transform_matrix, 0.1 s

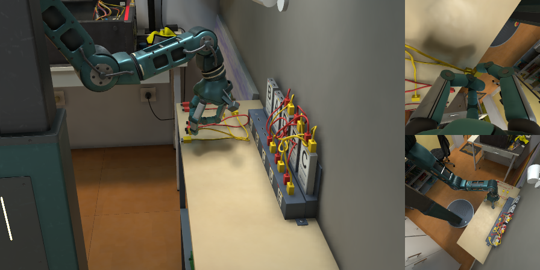R 219 -402 62, 1 33 -95, 3 94 33, 17, tips 0 15 119, 15 9 151, -15 9 152. Base. Camera -957 -283 688, 87 -10 -48, -11 -99 0
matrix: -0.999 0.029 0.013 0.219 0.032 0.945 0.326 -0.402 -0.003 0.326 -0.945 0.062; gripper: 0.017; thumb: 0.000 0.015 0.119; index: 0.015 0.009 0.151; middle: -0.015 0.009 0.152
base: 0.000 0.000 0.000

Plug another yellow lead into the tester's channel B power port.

matrix: -0.999 0.031 0.004 0.219 0.032 0.984 0.173 -0.401 0.001 0.173 -0.985 0.100; gripper: 0.002; index: -0.006 -0.004 0.138; middle: 0.006 -0.004 0.138
